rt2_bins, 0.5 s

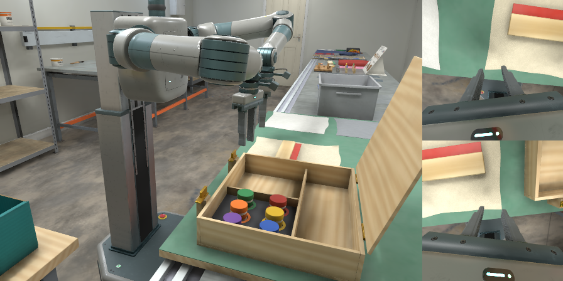R 435 -103 74, 0 0 -100, -28 -96 0, 46. L 441 126 73, 0 0 -100, 25 -97 0, 47. Base. Camera 669 -1105 447, -32 88 -35, 94 34 1

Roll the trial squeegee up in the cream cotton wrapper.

0 126 127 100 128 129 171 164 125 124 100 129 129 93 168 128 128 128
